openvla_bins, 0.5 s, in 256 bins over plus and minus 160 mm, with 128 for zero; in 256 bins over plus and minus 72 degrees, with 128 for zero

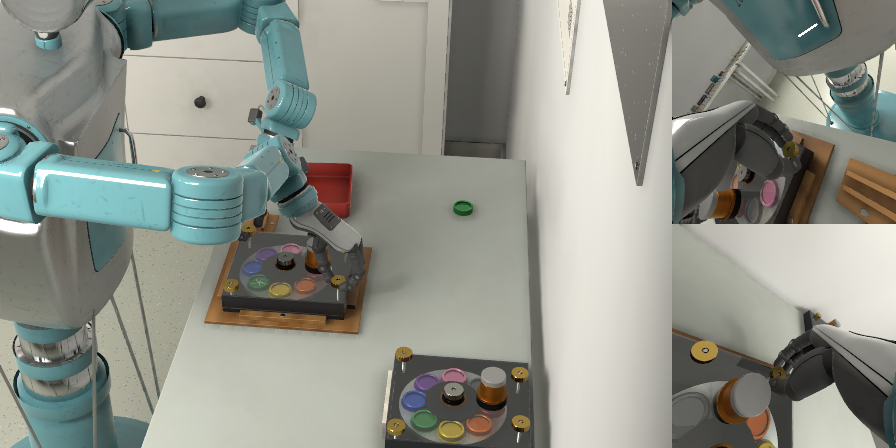R 3 87 1794, 1 83 56, 88 26 -40, 16, tips 16 31 124, 24 62 125, 6 62 125. L -149 4 1914, 2 82 57, 62 -46 64, 28, tips 15 -25 124, 24 -68 125, 7 -68 125. Base. Camera 1150, -1 -82 -57

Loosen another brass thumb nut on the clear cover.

127 128 128 127 47 74 2 128 128 128 128 128 128 128 128 128 127 129 128 128 208 183 73 128 128 128 128 128 128 128 128 128 128 128 128
